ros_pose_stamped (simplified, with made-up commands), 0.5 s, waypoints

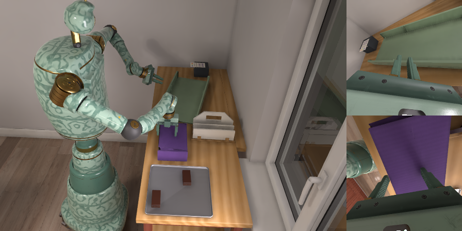R 461 -33 92, -2 1 -100, 100 1 -2, 85. L 398 427 150, 82 25 -51, -13 -79 -60, 16. Base. Camera 496 -1279 1129, 0 81 -59, 100 3 4
right_pose: {position: {x: 0.4615, y: -0.0334, z: 0.0919}, orientation: {x: -0.704, y: -0.710, z: 0.003, w: 0.009}}
right_gripper: {position: 0.0847}
left_pose: {position: {x: 0.3982, y: 0.4274, z: 0.1497}, orientation: {x: -0.844, y: 0.207, z: -0.427, w: 0.252}}
left_gripper: {position: 0.0161}
base: {forward: 0.0000, left: 0.0000, turn_left: 0.000}

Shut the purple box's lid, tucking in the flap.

right_pose: {position: {x: 0.4632, y: -0.0332, z: 0.0842}, orientation: {x: -0.702, y: -0.708, z: 0.051, w: 0.057}}
right_gripper: {position: 0.0848}
left_pose: {position: {x: 0.3985, y: 0.4275, z: 0.1495}, orientation: {x: -0.844, y: 0.207, z: -0.427, w: 0.252}}
base: {forward: 0.0000, left: -0.0001, turn_left: 0.000}
